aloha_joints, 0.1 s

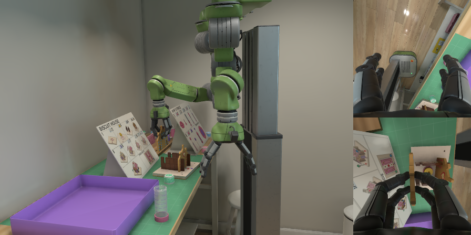R joints -21 -46 71 82 120 144 -12, 332 -114 169, -6 -7 -100, -90 43 2, 3, tips 18 -9 146, 18 10 146, -18 10 146, -18 -8 146. L joints 80 -46 79 75 127 138 -132, 132 494 189, 0 0 -100, 100 1 0, 126, tips 18 74 147, 18 -74 147, -18 -74 147, -18 74 147. Torso joints 834. Base. Camera 309 1351 496, -4 -99 -16, -100 4 -3
[1.400, -0.807, 1.374, 1.316, 2.224, 2.413, -2.311, 1.00, 0.018, 0.074, 0.147, 0.018, -0.074, 0.147, -0.018, -0.074, 0.147, -0.018, 0.074, 0.147, -0.359, -0.807, 1.235, 1.434, 2.099, 2.518, -0.210, 0.02, 0.018, -0.009, 0.146, 0.018, 0.010, 0.146, -0.018, 0.010, 0.146, -0.018, -0.008, 0.146, 0.834, 0.000, 0.000, 0.000]

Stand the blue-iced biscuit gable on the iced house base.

[1.399, -0.811, 1.380, 1.312, 2.226, 2.411, -2.309, 1.00, 0.018, 0.074, 0.147, 0.018, -0.074, 0.147, -0.018, -0.074, 0.147, -0.018, 0.074, 0.147, -0.443, -0.837, 1.116, 1.589, 2.218, 2.407, -0.031, 0.00, 0.018, 0.002, 0.140, 0.018, -0.008, 0.138, -0.018, -0.008, 0.136, -0.018, 0.011, 0.137, 0.834, 0.000, 0.000, 0.000]
